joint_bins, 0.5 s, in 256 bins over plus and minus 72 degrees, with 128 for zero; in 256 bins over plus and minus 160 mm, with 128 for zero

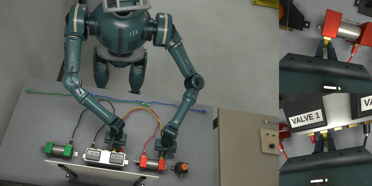R joints 74 1 -94 55 -120 69 66, 596 12 52, 33 -3 -94, -8 -100 0, 13. L joints 61 38 -69 70 -121 66 26, 619 276 52, 35 -2 -94, -8 -100 0, 13. Torso joints 479. Base. Camera 863 28 1343, -43 8 -90, -4 99 10

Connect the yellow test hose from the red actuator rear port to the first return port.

128 128 128 127 128 128 127 63 128 128 128 128 128 128 127 63 128 128 128 128
